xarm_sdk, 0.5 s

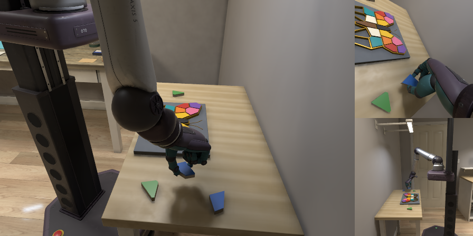R 490 -152 67, 1 0 -100, 48 88 1, 14, tips 15 25 124, 15 65 126, 6 43 68, -10 40 61, -21 40 55. Base. Camera 614 -515 444, -31 78 -54, 93 38 2
arm.set_servo_cartesian([490.4, -152.1, 66.5, 179.7, 0.3, 151.1])
arm.set_gripper_position(125)
arm.move_thumb(15.2, 25.3, 124.3)
arm.move_index(15.0, 65.5, 125.7)
arm.move_middle(6.3, 43.4, 68.4)
arm.move_ring(-10.0, 40.3, 60.9)
arm.move_little(-21.1, 39.9, 55.1)
base.move(0.0, 0.0, 0.0)

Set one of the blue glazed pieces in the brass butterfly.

arm.set_servo_cartesian([430.3, -70.4, 70.0, 180.0, -0.3, 118.6])
arm.set_gripper_position(1)
arm.move_thumb(16.1, 34.4, 122.7)
arm.move_index(16.1, 56.4, 123.4)
arm.move_middle(6.3, 43.5, 63.6)
arm.move_ring(-9.9, 41.3, 57.3)
arm.move_little(-21.3, 41.1, 52.2)
